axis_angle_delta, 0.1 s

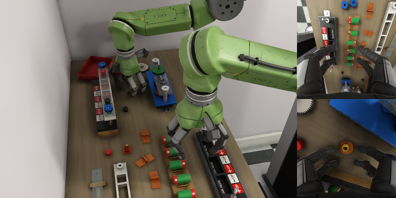R 533 -246 4, 0 0 -100, -49 87 0, 46, tips 18 -30 131, 18 33 134, -18 25 130, -18 -25 131. L 421 166 151, -1 0 -100, 100 1 -1, 56, tips 18 36 147, 18 -36 147, -18 -36 147, -18 36 147. Base. Camera 587 585 683, -11 -74 -66, -98 17 -3

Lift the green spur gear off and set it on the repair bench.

right position: -0.1 0.0 0.0; gripper: 4.5; thumb: 0.0 0.0 0.0; index: 0.0 -0.1 -0.3; middle: 0.0 0.4 0.0; ring: 0.0 -0.5 0.0
left position: 0.0 0.0 0.0; gripper: 5.6; thumb: 0.0 0.1 0.0; index: 0.0 -0.1 0.0; middle: 0.0 -0.1 0.0; ring: 0.0 0.1 0.0
base: 0.0 0.0 0.0
